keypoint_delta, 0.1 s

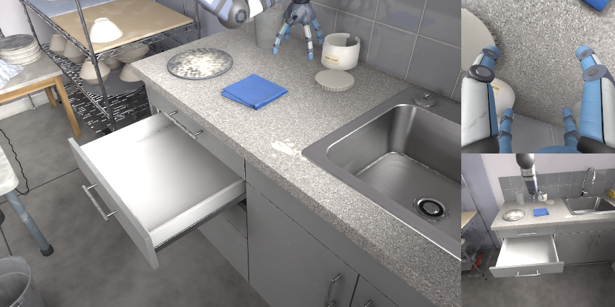R 202 567 1251, 0 100 0, -34 0 94, 150, tips 0 -86 147, 86 0 147, 0 86 147, -87 0 146. Base. Camera 1555, -3 64 77, 100 5 0

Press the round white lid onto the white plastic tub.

R503500498501500501497500500t500502500i498500500m500498500r503500500 B500500500
